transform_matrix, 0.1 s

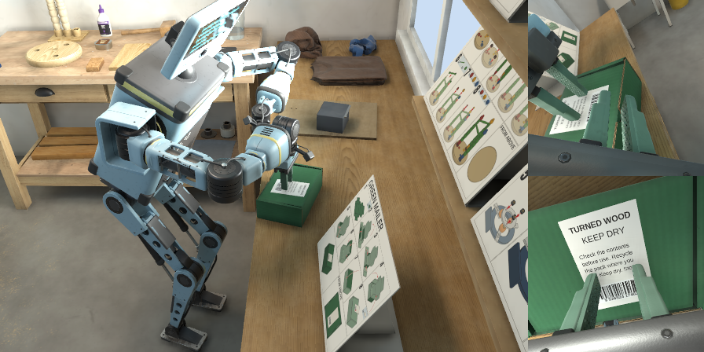R 466 -26 898, 0 1 -100, -2 -100 -1, 36. L 365 21 925, 33 -88 -35, -73 0 -68, 14. Base. Camera 916 -1368 1938, -30 76 -58, 94 34 -4
right matrix: 1.000 -0.016 0.004 0.466 -0.016 -1.000 0.009 -0.026 0.004 -0.009 -1.000 0.898; gripper: 0.036
left matrix: -0.597 -0.730 0.332 0.365 -0.483 -0.003 -0.876 0.021 0.641 -0.683 -0.351 0.925; gripper: 0.014
base: 0.000 0.000 0.000

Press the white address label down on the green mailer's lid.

right matrix: 1.000 -0.015 0.001 0.446 -0.015 -1.000 0.010 -0.025 0.001 -0.010 -1.000 0.892
left matrix: -0.597 -0.730 0.332 0.364 -0.483 -0.003 -0.876 0.021 0.640 -0.683 -0.351 0.925
